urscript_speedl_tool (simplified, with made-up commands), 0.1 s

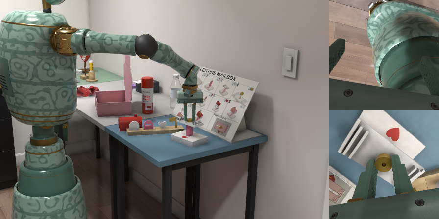R 113 597 1908, 0 100 -1, -100 0 -5, 23. L -531 781 2181, 0 100 0, 55 0 -83, 110. Base. Camera 1484, 0 28 96, 100 0 0

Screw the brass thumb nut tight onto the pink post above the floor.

right: speedl(in_tool([0.001, -0.001, -0.020, -0.07, -0.06, -0.04]), a=5)
right: rq_move(177)
left: speedl(in_tool([0.000, 0.000, 0.000, 0.00, 0.00, 0.00]), a=5)
left: rq_move(0)
set_base([0.000, 0.000, 0.00])
